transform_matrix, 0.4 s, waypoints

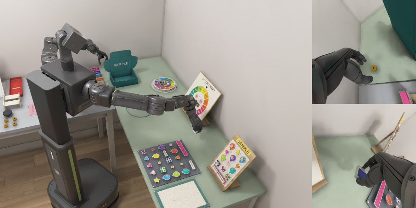R 477 -615 64, 1 0 -100, -19 -98 0, 17, tips 13 19 104, 13 58 105, 5 38 53, -8 35 47, -18 35 43. L 615 368 85, -1 -1 -100, -99 13 1, 43, tips 13 -12 104, 20 -68 105, 5 -68 105, -8 -33 55, -18 -33 50. Base. Camera -671 -1136 1265, 62 46 -64, 62 -78 5
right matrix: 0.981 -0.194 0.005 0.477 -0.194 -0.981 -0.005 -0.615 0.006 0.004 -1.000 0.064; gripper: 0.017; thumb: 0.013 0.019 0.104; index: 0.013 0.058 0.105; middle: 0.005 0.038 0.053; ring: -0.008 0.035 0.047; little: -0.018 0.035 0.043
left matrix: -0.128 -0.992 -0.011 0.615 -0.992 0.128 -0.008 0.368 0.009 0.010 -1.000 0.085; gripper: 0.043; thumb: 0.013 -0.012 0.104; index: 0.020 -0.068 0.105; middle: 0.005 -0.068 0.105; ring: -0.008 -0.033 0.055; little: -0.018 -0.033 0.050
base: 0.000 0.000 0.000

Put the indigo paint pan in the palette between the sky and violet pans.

right matrix: 0.981 -0.194 0.005 0.476 -0.194 -0.981 -0.004 -0.615 0.006 0.003 -1.000 0.064; gripper: 0.002; thumb: 0.014 0.030 0.101; index: 0.015 0.047 0.102; ring: -0.008 0.035 0.048
left matrix: -0.107 -0.994 0.004 0.644 -0.994 0.107 -0.001 0.364 0.001 -0.004 -1.000 0.036; gripper: 0.045; thumb: 0.013 -0.011 0.104; ring: -0.009 -0.034 0.055
